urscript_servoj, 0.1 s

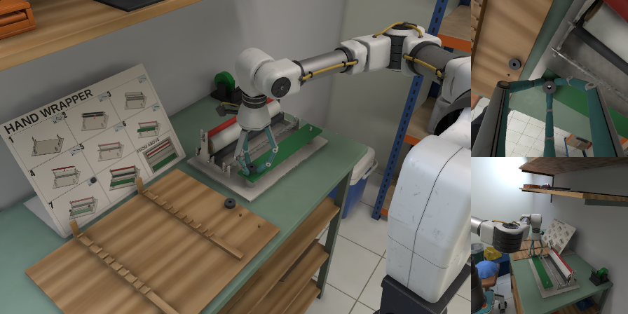R joints 80 40 -89 117 80 -88 161, 513 -104 912, 0 0 -100, 12 -99 0, 24, tips 0 -18 199, 15 9 199, -16 9 199. Torso joints 389. Base. Camera -79 510 1616, 57 -54 -62, -68 -73 1
servoj([1.4021, 0.7037, -1.5535, 2.0504, 1.3896, -1.5434, 2.8032])
rq_move(220)
set_thumb([0.000, -0.018, 0.199])
set_index([0.015, 0.009, 0.199])
set_middle([-0.016, 0.009, 0.199])
set_torso([0.389])
set_base([0.000, 0.000, 0.0000])

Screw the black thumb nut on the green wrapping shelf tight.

servoj([1.4060, 0.7075, -1.5542, 2.0529, 1.3945, -1.5425, 2.7322])
rq_move(240)
set_thumb([0.000, -0.014, 0.198])
set_index([0.010, 0.007, 0.198])
set_middle([-0.011, 0.006, 0.198])
